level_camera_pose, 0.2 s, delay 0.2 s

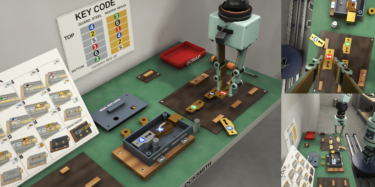R 226 646 900, -2 100 0, -69 -1 73, 30. Base. Camera 750, -5 59 81, 100 8 0
R556661475498600500431499573030 B500500500

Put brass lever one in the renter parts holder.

R567675480500600500431500573015
